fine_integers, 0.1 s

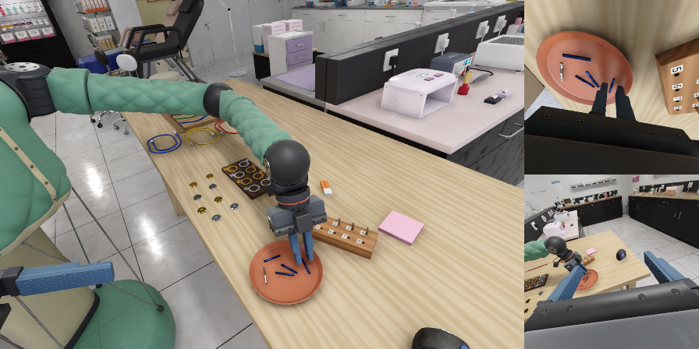R 691 -365 301, 89 40 -22, 43 -90 8, 110. L 858 -72 30, 14 -31 -94, 91 41 0, 16. Camera 865 -446 511, -16 80 -57, 99 13 -10
69102,-36499,30095,-22296,-5748,-18054,11000,85773,-7219,3008,15375,23854,-2656,1572

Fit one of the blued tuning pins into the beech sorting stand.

69112,-36481,30089,-22299,-5761,-18062,11000,85875,-7306,2438,15412,23806,-2636,1572
